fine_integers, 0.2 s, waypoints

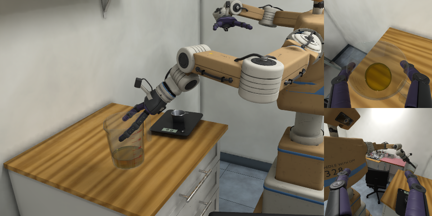R 349 -57 363, -53 85 -7, 85 53 3, 126, tips 0 -74 146, 0 74 147. L 446 600 177, 66 41 -63, 53 -85 2, 109, tips 0 62 147, 0 -64 149. Camera -119 1306 612, 48 -78 -39, -86 -50 -5
34912,-5718,36268,-8036,-14995,-7897,12610,0,-7437,14612,0,7362,14675,44608,60011,17651,-25403,-7475,-12236,10942,0,6228,14713,0,-6373,14869

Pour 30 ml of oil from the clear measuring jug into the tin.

34922,-5786,36269,-8028,-14999,-7911,12610,0,-7436,14613,0,7360,14675,44826,55171,18624,-25223,-7177,-12251,9430,0,2350,14616,0,-1045,14711
